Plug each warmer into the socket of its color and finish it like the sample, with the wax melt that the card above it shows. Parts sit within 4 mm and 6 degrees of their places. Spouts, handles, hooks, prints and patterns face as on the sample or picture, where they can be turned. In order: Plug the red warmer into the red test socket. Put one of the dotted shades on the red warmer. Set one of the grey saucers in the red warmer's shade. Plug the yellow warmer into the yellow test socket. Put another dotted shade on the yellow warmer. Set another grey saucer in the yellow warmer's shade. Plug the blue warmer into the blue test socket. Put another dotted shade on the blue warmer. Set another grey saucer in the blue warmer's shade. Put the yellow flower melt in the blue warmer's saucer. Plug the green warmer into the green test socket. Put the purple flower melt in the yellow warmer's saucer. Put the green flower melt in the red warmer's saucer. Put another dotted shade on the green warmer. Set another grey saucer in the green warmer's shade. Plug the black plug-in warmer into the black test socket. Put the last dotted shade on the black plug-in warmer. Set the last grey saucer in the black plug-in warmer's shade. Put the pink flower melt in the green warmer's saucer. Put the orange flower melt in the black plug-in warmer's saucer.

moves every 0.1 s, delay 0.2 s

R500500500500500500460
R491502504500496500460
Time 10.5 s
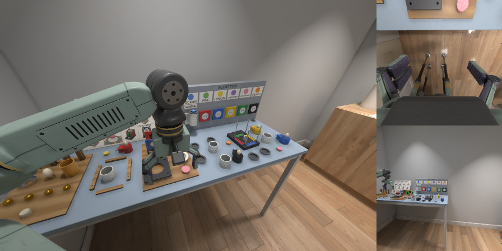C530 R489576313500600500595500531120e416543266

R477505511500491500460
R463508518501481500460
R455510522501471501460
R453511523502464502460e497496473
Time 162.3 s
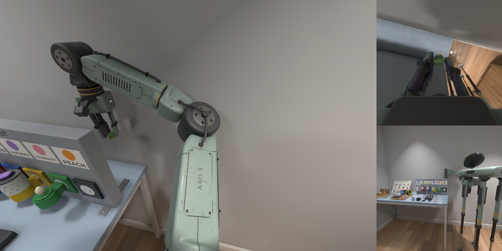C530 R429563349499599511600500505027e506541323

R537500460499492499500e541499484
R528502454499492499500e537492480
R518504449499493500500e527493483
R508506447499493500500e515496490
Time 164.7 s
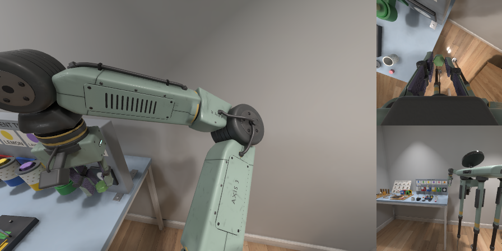C530 R445568299497600509595500530027e529539317

B472543481
B474540483
B476538483
B479534485
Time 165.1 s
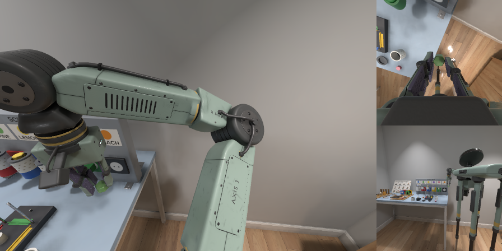C530 R445568300497599510595500530027e529539318

B482528487
B485523490
B489517492
B493510496
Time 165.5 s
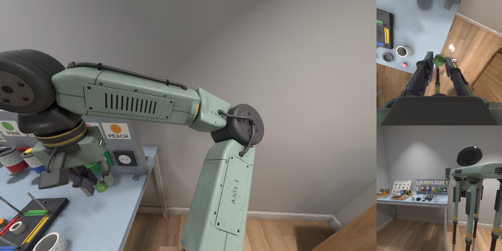C530 R445568299497599510595500530027e529539317

hold
B499502499
B500505498
B499509497
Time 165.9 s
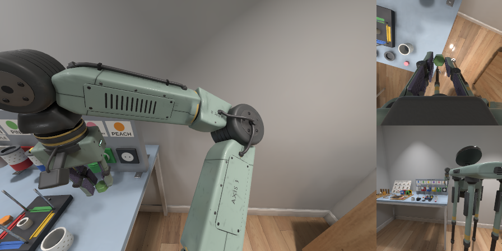C530 R445568300497599510595500530027e528539315

B497512496
B496515495
B496519494
B496522493
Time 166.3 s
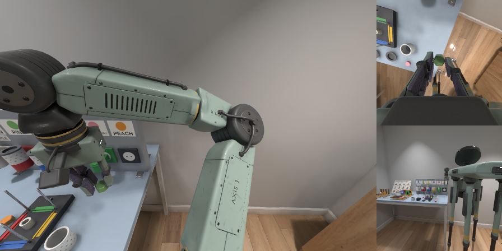C530 R445568299497599509595500530027e529539316

R499500500 B495524492
B494527491
B494530490
B494532489
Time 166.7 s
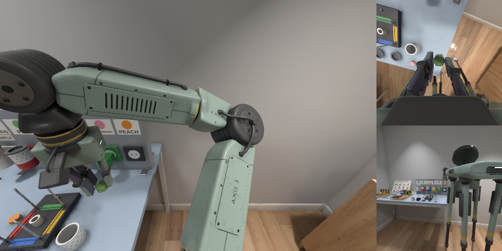C530 R444568299497599509595500530027e529539316

B493535488
B492538487
B492540487
B492541486
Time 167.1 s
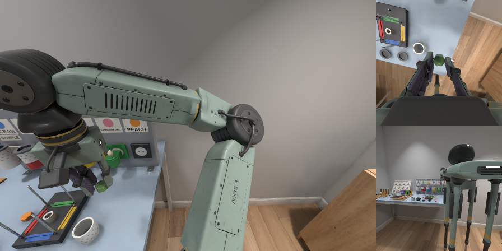C530 R445568299497599509595500530027e529539316

B492543485
B491544485
B491545485
B491547484
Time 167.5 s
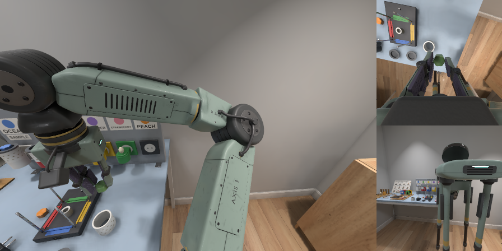C530 R444568299497599509595500530027e528539315

B491547484
B491548484
B491547484
B491547484
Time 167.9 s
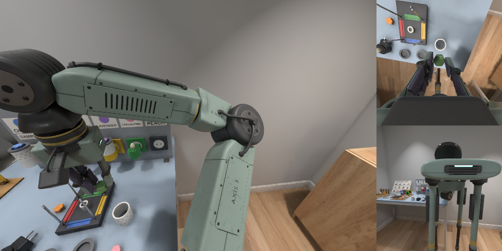C530 R445568299497599509595500530027e530539317

B490548484
B490548484
B491547484
B491546485
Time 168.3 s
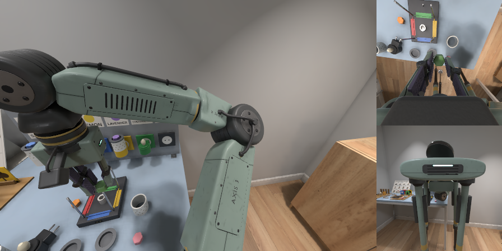C530 R445568300497599509595500530027e530539317

B491544485
B491543486
B492542486
B493539487
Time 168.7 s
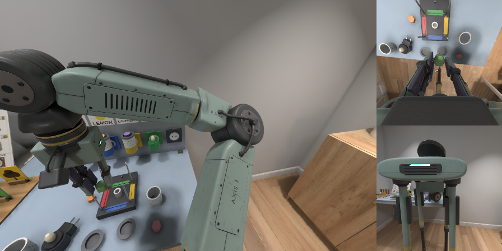C530 R445568300497599509595500530027e530539317

B493538487
B493536487
B493534489
B493532489
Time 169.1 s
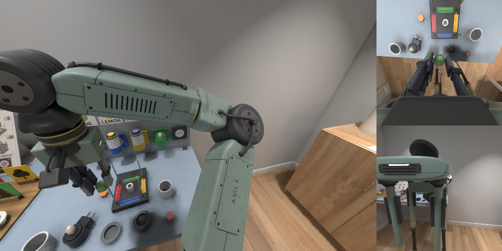C530 R445568299497599509595500530027e528539315

B494528490
B495525491
B495523493
B496520494
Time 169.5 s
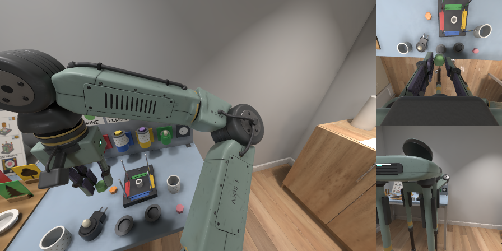C530 R445568300497599510595500530027e529539316

B497516494
B498513495
B498510497
B498507498
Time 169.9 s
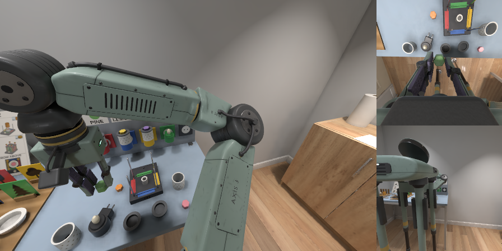C530 R445568299497599510595500530027e529539316

hold
hold
hold
hold
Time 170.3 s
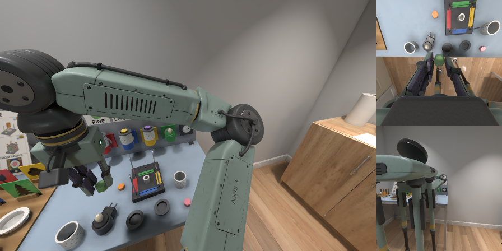C530 R445568300497599510595500530027e528539315

hold
R492500512
R483500525
R475500535
R472499541
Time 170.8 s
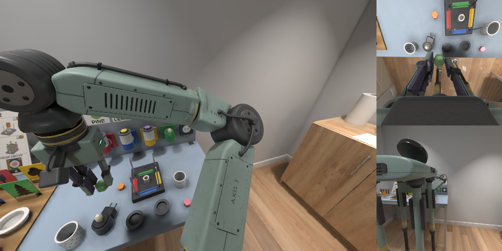C530 R443568301497599510595500530027e527539316

R471499543
R470499545e473500508
R469500545e472499507
R469499545e469500507
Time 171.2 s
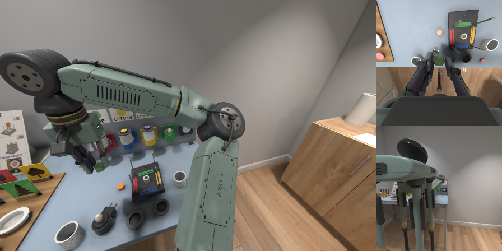C530 R434568315497600509595500530027e518540320

R469500544e467501507
R469500545e466502505
R470500544e464502504
R470499544e461503503
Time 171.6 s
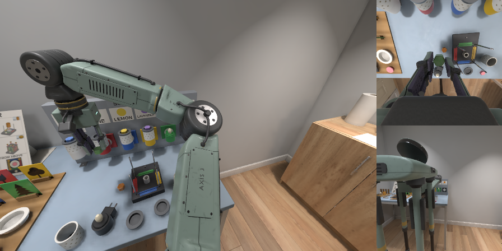C530 R420568335497600508595500530027e505540323

R470500543501501500500e459503501
R472501541e459503499
R477501534e466503497
R483501524
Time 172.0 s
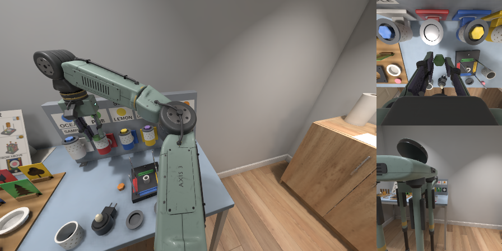C530 R408568353498600508595500530027e489542324

R491500513
hold
R500500501
hold
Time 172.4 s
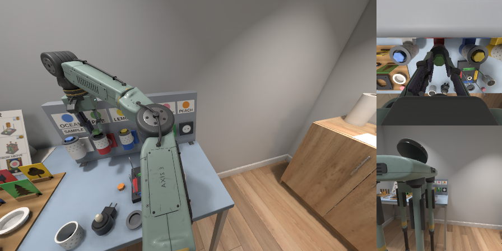C530 R401568363498600508596500529027e477543323

hold
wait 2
R500500501
hold
hold
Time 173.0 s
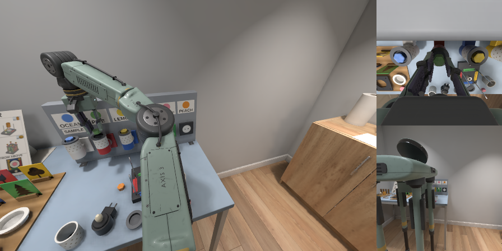C530 R400568364497600509596500529027e477543323

hold
R500506499500499501500
R500513498
R501514499500499500500
R500510500
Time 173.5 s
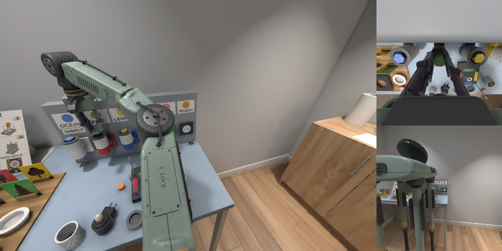C530 R400568364497600509596500530027e478543324

R500504500
hold
R500500500
hold
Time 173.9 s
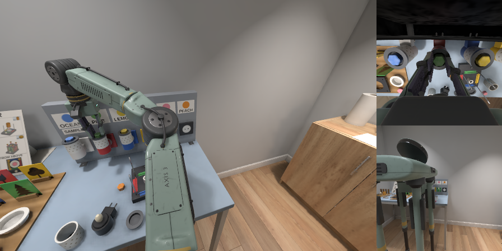C530 R400573364497600509595500531027e480546325

hold
R500500500500500500540
R500500500500499500540
R500500500500500500540
R500500500500500500536
R500500500500501500500
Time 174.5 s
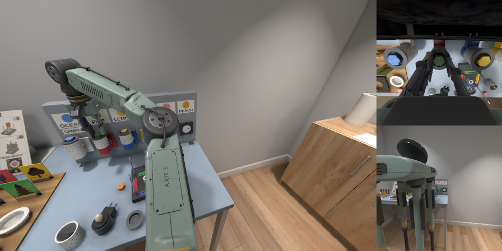C530 R401573364497600509595500531032e480546325

R500499499
R501494495
R502489488
R504492475500502500500e512492498
